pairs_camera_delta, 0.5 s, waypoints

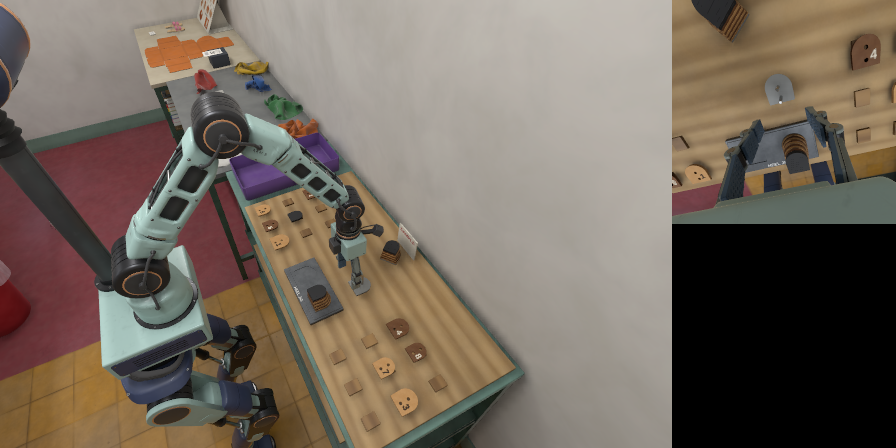R 37 144 1076, 3 69 73, 44 64 -63, 75. Base. Camera 995, -3 -68 -73

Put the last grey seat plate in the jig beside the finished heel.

position x=+36 y=-5 z=+20 rotation rx=+0.2 ry=+0.3 rz=-0.3
